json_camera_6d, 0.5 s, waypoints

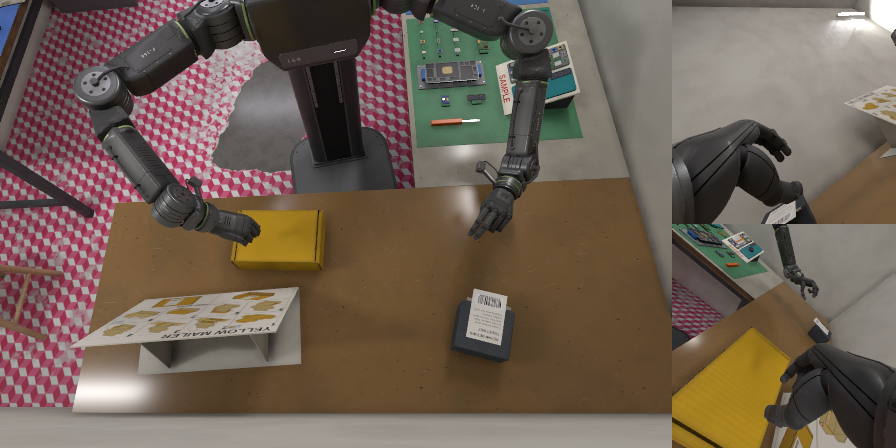R -212 21 1018, 11 36 93, 99 6 -14, 21, tips 13 16 104, 12 62 106, 6 37 63, -8 34 56, -18 33 50. L 315 18 972, -49 83 27, 26 -15 95, 33, tips 12 -17 104, 20 -62 105, 5 -63 105, -8 -34 55, -18 -33 50. Base. Camera 1089, -11 -37 -92
{"right": {"position": [-0.212, 0.021, 1.018], "rotation": [0.102, -0.931, 0.351, 0.989, 0.057, -0.137], "gripper": 0.021, "thumb": [0.013, 0.016, 0.104], "index": [0.012, 0.062, 0.106], "middle": [0.006, 0.037, 0.063], "ring": [-0.008, 0.034, 0.056], "little": [-0.018, 0.033, 0.050]}, "left": {"position": [0.315, 0.018, 0.972], "rotation": [-0.830, -0.540, 0.139, 0.260, -0.154, 0.953], "gripper": 0.033, "thumb": [0.012, -0.017, 0.104], "index": [0.020, -0.062, 0.105], "middle": [0.005, -0.063, 0.105], "ring": [-0.008, -0.034, 0.055], "little": [-0.018, -0.033, 0.050]}, "base": [0.000, 0.000, 0.000]}

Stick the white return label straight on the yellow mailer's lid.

{"right": {"position": [-0.211, 0.021, 1.018], "rotation": [0.108, -0.931, 0.348, 0.988, 0.063, -0.138], "gripper": 0.021, "thumb": [0.013, 0.016, 0.104], "index": [0.013, 0.062, 0.105], "middle": [0.006, 0.037, 0.063], "ring": [-0.009, 0.034, 0.056], "little": [-0.018, 0.032, 0.050]}, "left": {"position": [0.317, 0.019, 0.972], "rotation": [-0.827, -0.542, 0.152, 0.271, -0.146, 0.951], "gripper": 0.034, "thumb": [0.012, -0.016, 0.104], "index": [0.020, -0.063, 0.105], "middle": [0.005, -0.063, 0.105], "ring": [-0.008, -0.034, 0.055], "little": [-0.018, -0.033, 0.049]}, "base": [0.077, 0.015, 0.060]}
